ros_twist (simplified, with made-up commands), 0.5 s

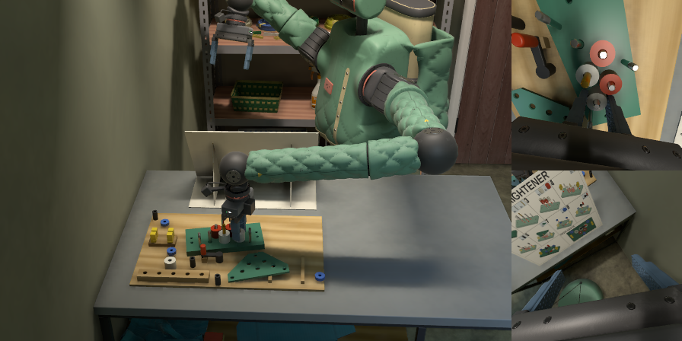R 549 -21 329, 33 27 -90, 64 -77 0, 110. L 753 467 48, 0 0 -100, -75 -66 0, 30. Base. Camera 1322 1781 1140, -36 -77 -53, -90 44 -2

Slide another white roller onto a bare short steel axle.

right_twist: {linear: {x: 0.000, y: 0.000, z: 0.000}, angular: {x: 0.00, y: 0.00, z: 0.00}}
right_gripper: {position: 0.110}
left_twist: {linear: {x: 0.000, y: -0.001, z: 0.019}, angular: {x: 0.00, y: -0.01, z: 0.00}}
left_gripper: {position: 0.045}
cmd_vel: {linear: {x: 0.000, y: 0.000}, angular: {z: 0.000}}
